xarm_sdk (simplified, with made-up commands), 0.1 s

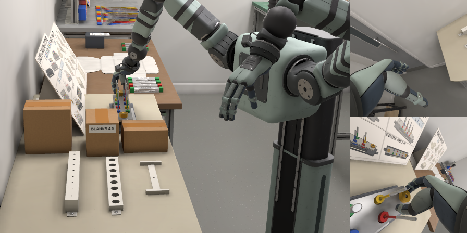R 268 -610 66, -1 1 -100, 12 -99 -1, 42, tips 13 11 104, 20 66 106, 5 67 106, -9 34 55. L 470 381 330, -1 0 -100, -97 -23 1, 81, tips 13 10 103, 18 -89 104, 3 -89 105, -11 -90 102. Base. Camera 1200 1310 718, -49 -80 -33, -86 51 4
right.set_servo_cartesian([267.9, -609.7, 65.8, -179.2, 0.7, 6.8])
right.set_gripper_position(448)
right.move_thumb(12.6, 11.4, 104.5)
right.move_index(19.6, 66.4, 105.6)
right.move_middle(5.2, 66.5, 105.8)
right.move_ring(-8.6, 33.7, 55.2)
left.set_servo_cartesian([470.1, 381.4, 330.2, 179.7, -0.1, -76.8])
left.set_gripper_position(850)
left.move_thumb(12.6, 10.3, 103.3)
left.move_index(17.7, -89.0, 104.3)
left.move_middle(3.4, -89.5, 105.3)
left.move_ring(-10.6, -90.1, 102.1)
base.move(0.0, 0.0, 0.0)

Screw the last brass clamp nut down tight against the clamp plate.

right.set_servo_cartesian([268.1, -610.6, 65.3, -179.4, 0.1, 32.3])
right.move_thumb(12.4, 11.5, 104.5)
right.move_index(19.3, 66.4, 105.5)
right.move_middle(5.1, 66.6, 105.8)
right.move_ring(-8.6, 33.6, 55.3)
left.set_servo_cartesian([469.5, 380.8, 330.6, 179.7, -0.1, -76.8])
